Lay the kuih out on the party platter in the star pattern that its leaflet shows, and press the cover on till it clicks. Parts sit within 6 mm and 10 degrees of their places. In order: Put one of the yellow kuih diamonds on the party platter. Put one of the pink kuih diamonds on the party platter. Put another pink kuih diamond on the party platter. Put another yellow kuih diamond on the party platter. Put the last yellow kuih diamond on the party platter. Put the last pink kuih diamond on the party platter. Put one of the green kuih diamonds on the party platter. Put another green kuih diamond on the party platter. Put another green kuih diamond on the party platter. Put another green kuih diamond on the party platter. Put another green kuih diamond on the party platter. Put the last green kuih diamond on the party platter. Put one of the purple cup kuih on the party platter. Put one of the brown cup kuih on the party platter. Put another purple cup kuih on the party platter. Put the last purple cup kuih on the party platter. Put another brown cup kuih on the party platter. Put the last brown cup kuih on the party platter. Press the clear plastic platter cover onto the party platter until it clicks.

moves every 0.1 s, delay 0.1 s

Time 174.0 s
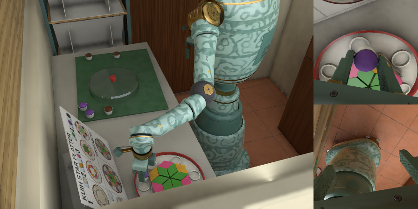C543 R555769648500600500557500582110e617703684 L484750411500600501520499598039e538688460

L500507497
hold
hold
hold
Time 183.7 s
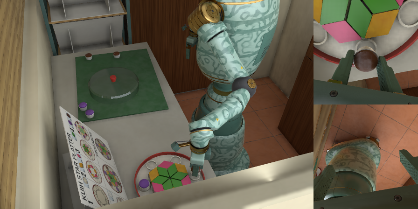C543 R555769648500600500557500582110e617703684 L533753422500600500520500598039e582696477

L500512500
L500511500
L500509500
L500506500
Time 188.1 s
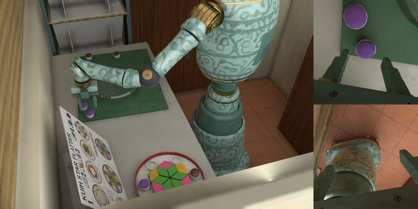C543 R555769648500600500557500582110e617703684 L419747507500600499599501515055e490693493

hold
hold
hold
L501507499
L501515499
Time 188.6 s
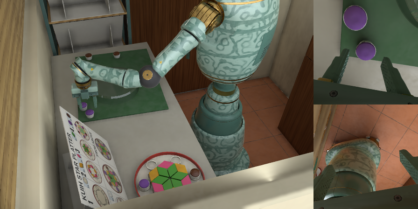C543 R555769648500600500557500582110e617703684 L419749507499600499599501515055e491694493

L501519499
L501518499
L501514500
L500509500
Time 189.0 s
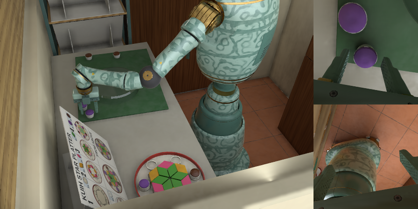C543 R555769648500600500557500582110e617703684 L419756506499600499599501515055e491696495

L500505500500500500500
hold
hold
L500499500500500500480
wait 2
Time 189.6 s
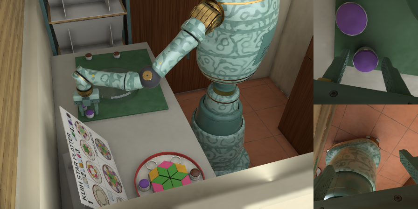C543 R555769648500600500557500582110e617703684 L419758506500600500599500515055e491696496

hold
hold
hold
hold
hold
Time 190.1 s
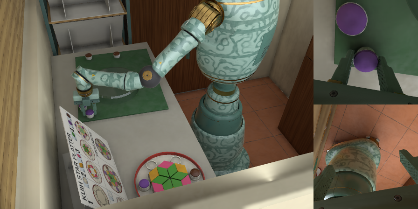C543 R555769648500600500557500582110e617703684 L419758507500600500599500515039e491696496

L501498499
L504494497
L510490493
L522489485
L534490477
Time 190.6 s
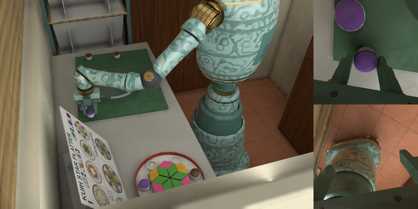C543 R555769648500600500557500582110e617703684 L422755504499600499599501515039e496696489

L542491472e537495458
L545492470e541493461
L546493469e543493466
L546493469500501499500e544495472
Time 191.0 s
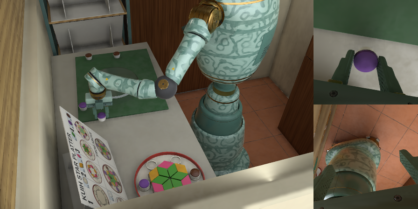C543 R555769648500600500557500582110e617703684 L440751493498600499599502514039e513693472

L547493469e546498478
L546493469e547499483
L546493468e547499488
L546494468e548499492
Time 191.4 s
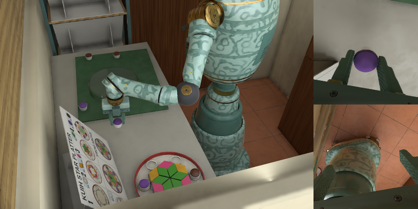C543 R555769648500600500557500582110e617703684 L459748480498600500599502513039e534693464

L547495469e548498496
L547496469500501499500e547497499
L547496469e546497502
L546497469e544498506
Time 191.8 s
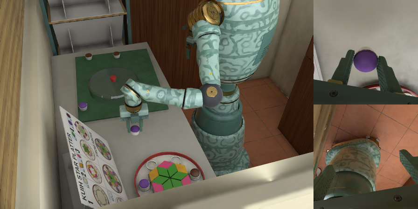C543 R555769648500600500557500582110e617703684 L481746464499600500599501512039e555692463

L546498469e541498509
L546499470
L546501470
L545503470e533499515
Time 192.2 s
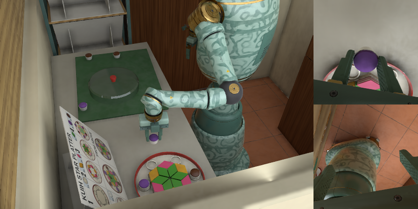C543 R555769648500600500557500582110e617703684 L498746453499600500599501512039e572691467

L541505473500501500500e526503516
L535508477
L522511486
L510512493
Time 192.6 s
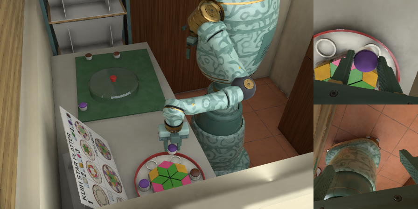C543 R555769648500600500557500582110e617703684 L515749442499600501599501511039e581692473

L503508498
hold
hold
hold
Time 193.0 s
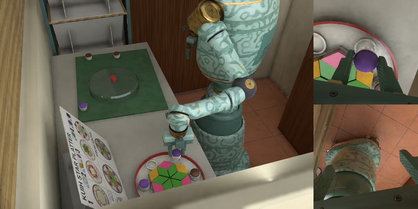C543 R555769648500600500557500582110e617703684 L516751441499600500599501511039e581693474

L500502500
L500505500
L500509500
L500511500
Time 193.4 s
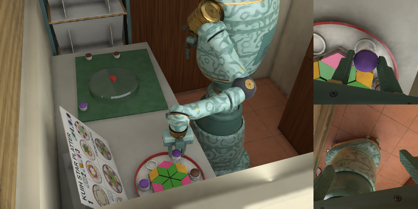C543 R555769648500600500557500582110e617703684 L516754441499600500599500511039e581695475

L500512500
L500511500
L500509500
L500506500
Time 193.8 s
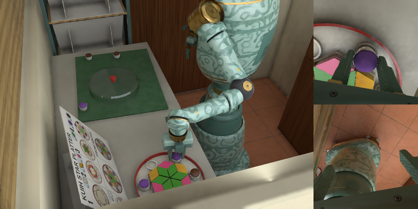C543 R555769648500600500557500582110e617703684 L516759441499600500599500511039e580697476

hold
hold
hold
L500500500500500500515
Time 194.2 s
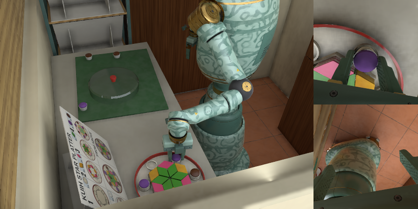C543 R555769648500600500557500582110e617703684 L516759441499600500599501511039e579698476

L500500500500500500508
hold
hold
L500494500
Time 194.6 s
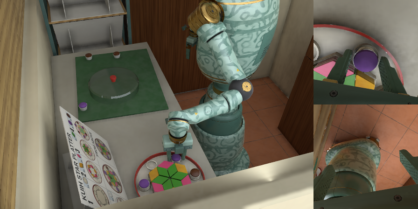C543 R555769648500600500557500582110e617703684 L516759441499600500599501511047e579698476

L500485500e502495497
L497481502500499500500
L490485507500496500500
L479489515500493500508
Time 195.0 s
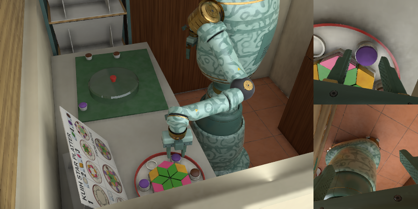C543 R555769648500600500557500582110e617703684 L514753442499600500599501514047e580695474

L467491524500490500500
L459492529500487500500e474501486
L456493531501485500500e468502486
L456493531501484500500e465499485
